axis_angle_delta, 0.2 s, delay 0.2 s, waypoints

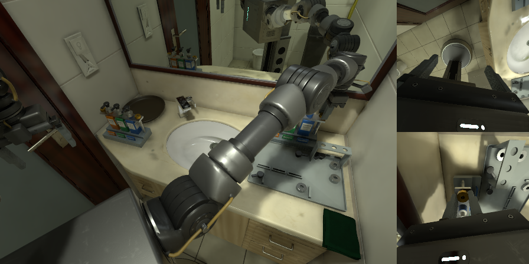R 139 -921 159, 0 0 -100, -74 67 0, 25. L 386 -22 343, 0 0 -100, 0 -100 0, 110. Base. Camera -101 -212 690, 62 -33 -71, -54 -84 -9

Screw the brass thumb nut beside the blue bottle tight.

right position: 0.0 0.0 0.0; rotation: 0.00 0.00 -1.00 36.1; gripper: 2.1
left position: 0.0 0.0 0.0
base: 0.0 0.0 0.0
